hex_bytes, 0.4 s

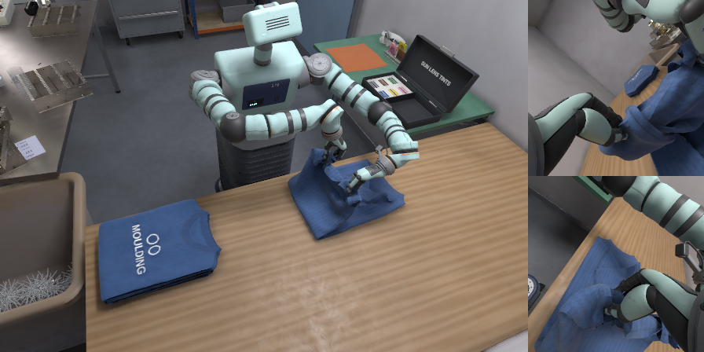R 252 812 802, -31 95 -1, 95 31 0, 1, tips 12 31 104, 18 45 105, 2 44 106. L 307 812 655, -37 91 -19, 82 41 40, 3, tips 13 -29 105, 18 -44 106, 5 -44 105. Base. Camera 985, 2 75 66, 100 -3 0

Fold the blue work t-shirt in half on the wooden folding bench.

7FC801802800800800FFF8008008008008008008008008007FC800803800800800FFD8008008008008008008008008007FECA1804
